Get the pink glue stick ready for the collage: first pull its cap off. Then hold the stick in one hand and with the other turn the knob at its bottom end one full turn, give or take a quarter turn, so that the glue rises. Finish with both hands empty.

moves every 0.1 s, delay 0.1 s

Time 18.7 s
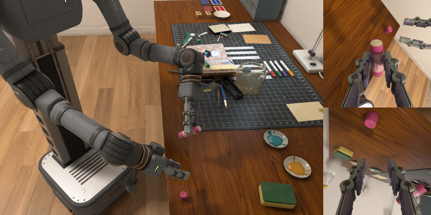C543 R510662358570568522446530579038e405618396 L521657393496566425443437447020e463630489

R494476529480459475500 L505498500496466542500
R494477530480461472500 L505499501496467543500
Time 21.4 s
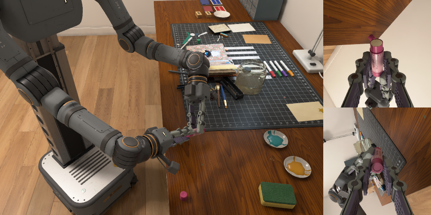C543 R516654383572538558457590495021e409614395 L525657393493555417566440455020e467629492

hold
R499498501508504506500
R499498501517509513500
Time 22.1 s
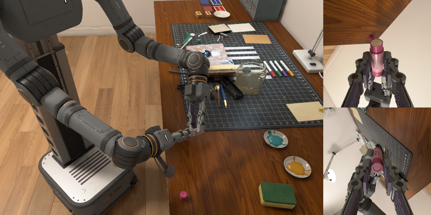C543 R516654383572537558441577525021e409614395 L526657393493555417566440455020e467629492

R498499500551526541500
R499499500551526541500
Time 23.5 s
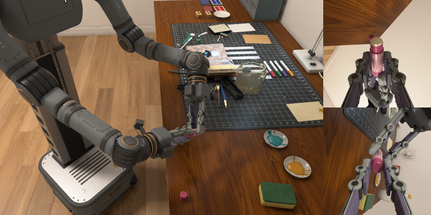C543 R516654383573538557541409509021e409615396 L526657393494555417566440455020e466629492

R499498500551527541500
R499499500551527541500
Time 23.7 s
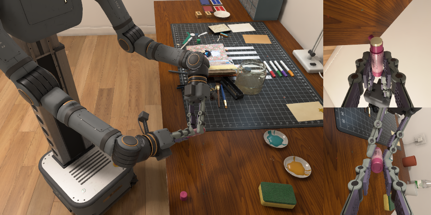C543 R516654383572538557559423477021e409615396 L526657393494555417566440455020e466629492

R498499500551527541500
R498499500551527541500
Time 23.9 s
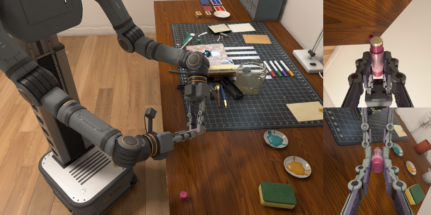C543 R516654383572538557568448449021e409615396 L526657393494555417566440455020e466629492

R498499500550527541500
R498499501550527541500
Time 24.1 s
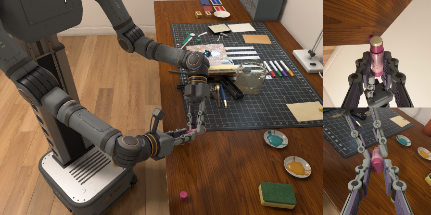C543 R516654383572538558567481428021e409615396 L526657393494555417566440455020e466629492

R498499501550527541500
R498499501551527541500
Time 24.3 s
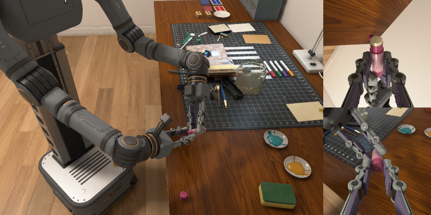C543 R516654383572539558556517419021e409614395 L525657393494555417566440455020e466629492

R498499501551527541500
R498499500550526540500
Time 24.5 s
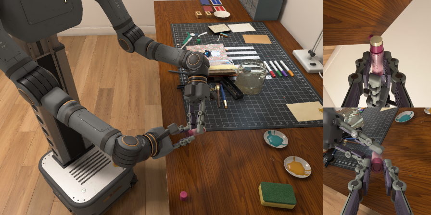C543 R516654383572539558536550421021e409615396 L525657393493555417566440455020e466629492

R498499500543522534500
R498498500534517527500
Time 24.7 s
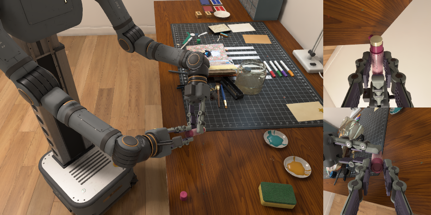C543 R516654383572538558511576436021e409615395 L525657393494555417566440455020e466629492

R498498501521511517500
R498498501
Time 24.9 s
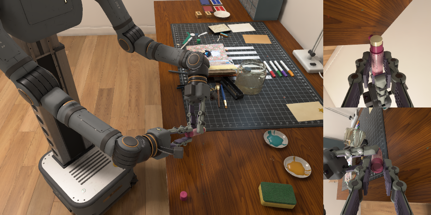C543 R516654383572538558490588454021e409614395 L525657393494556417566440455020e466629492

R498499501504502503500
hold
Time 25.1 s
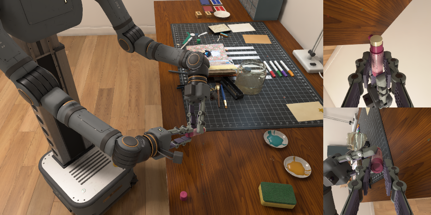C543 R516654383572538558482591463021e409615395 L525657393494555417566440455020e466629492

hold
hold
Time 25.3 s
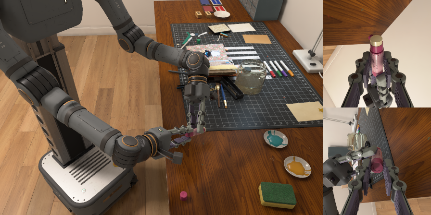C543 R516654383572538558481591464021e409615395 L525657393494555417566440455020e466629492

R498498500500500500521
hold
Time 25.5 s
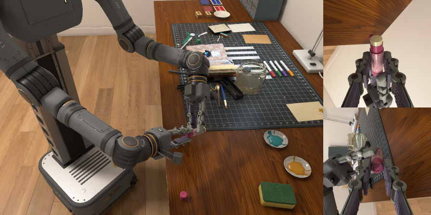C543 R516654383572538558481591464021e409614395 L525657393494555417566440455020e466629492

hold
hold
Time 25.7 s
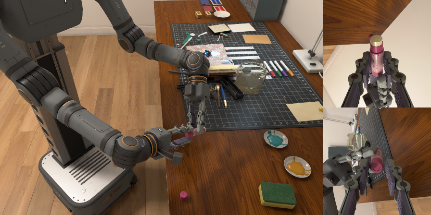C543 R516654383572538558481591464035e409615395 L525657393493555417566440455020e467629492

hold
hold
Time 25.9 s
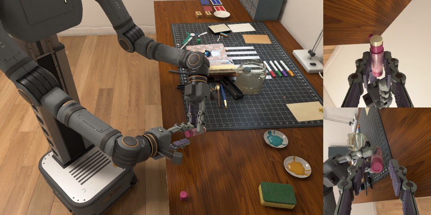C543 R516654383572538558481591464042e409615395 L526657393493555417566440455020e467629492

R495497498499499499500
R489494493496497497500
R479489485492495493500 L500499503501501497500
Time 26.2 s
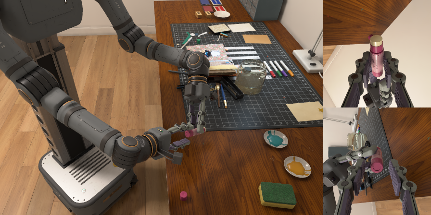C543 R516653383572538558481591463042e409615395 L526657393493555417566440455020e467629492

R469483476488493490500 L500499509503504491500
R465481473487493489500 L502499518505510482500
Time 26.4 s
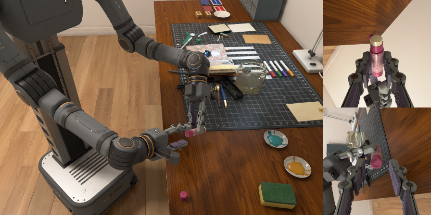C543 R513652380572538558486590458042e407616395 L526657393494556417565439454020e467629493

R467483476488494490500 L504499528508516472500
R476487484491495492500 L506499535511522465500
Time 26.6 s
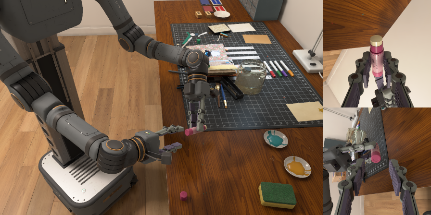C543 R507649375572538558493587451042e404618394 L526657396495558419556435449020e466629494

R487492492 L508500540513526461500
L508500543515529460500
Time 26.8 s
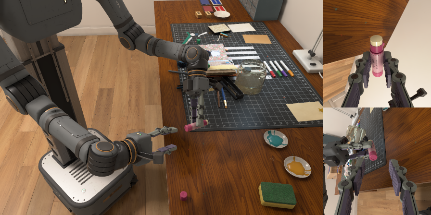C543 R503647373572538558498585447042e400620393 L527657402498564423536429440020e467629498

L508500544516531461500
L508499544517532462500
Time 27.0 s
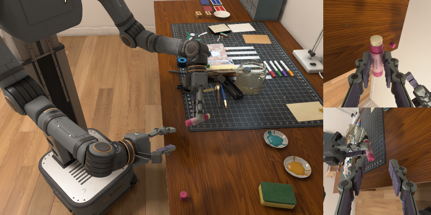C543 R503647372572538558499584446042e399620392 L529657409501570428509429430020e468629502

L508499543518534463500
L508499543518535465500
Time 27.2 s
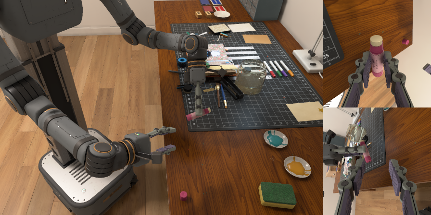C543 R503647372572538558499584446042e399620392 L530657416504576435481436425020e469628506

L508500543519536467500
L508500544520537469500
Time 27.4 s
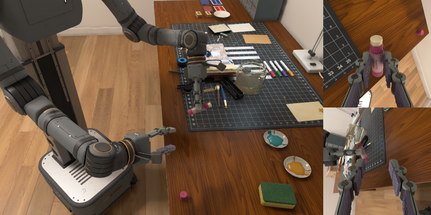C543 R503647372572538558499584446042e399620392 L532657422508581441455450426020e470627511

L508500544521538470500
L508499544522540472500
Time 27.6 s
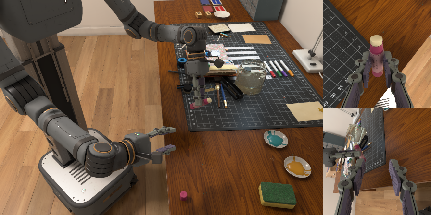C543 R503647372572538558499584446042e400620392 L533657430511585448433468433020e471626515

L508499544523541474500
L507499544524541477500
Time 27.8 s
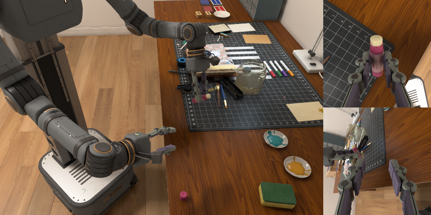C543 R503647372572538558499584446042e400620392 L535657437514589456416487447020e472624519

L508499544524541479500
L508499544525542481500
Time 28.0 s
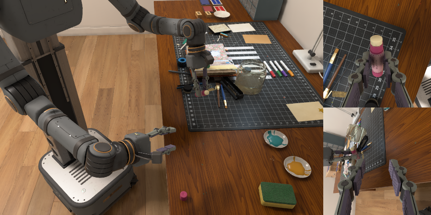C543 R503647372572538558499584446042e400620392 L536657444517592464406505467020e473622523

L508499544525543482500
L508498544526544484500
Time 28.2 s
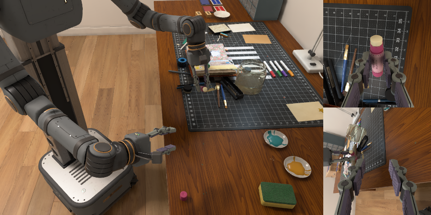C543 R503647372572538558499584446042e400620392 L538657451520594473402518491020e474620526

L507499544527544487500
L507500544528544489500
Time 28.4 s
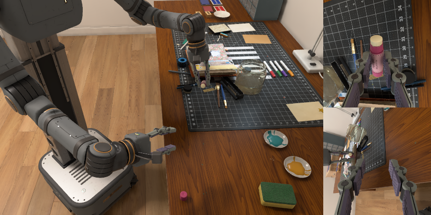C543 R503647372572538558499584446042e400620392 L539657458523595481405526518020e475617530

L507503543528543491500
L507511543528543493500
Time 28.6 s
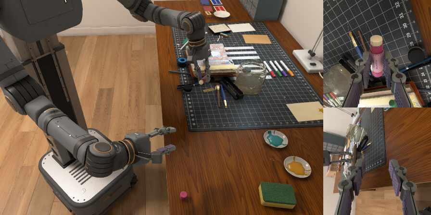C543 R503647372572538558499584446042e400620392 L541658465525596490415527545020e476615533

L507521544529543496500
L506535539526538498500
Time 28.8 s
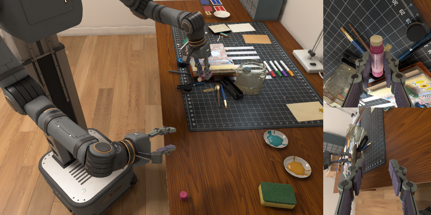C543 R503647372572538558499584446042e400620392 L542659472528596498429522567020e476613536

L504548529520528499500
L502551517512517499500
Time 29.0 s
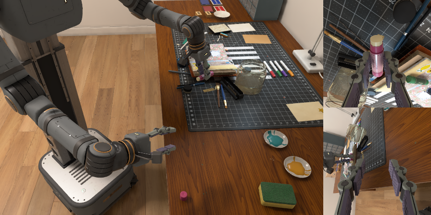C543 R503647372572538558499584446042e400620392 L544665478529596506446511583020e475614537

L499545508
L498532502
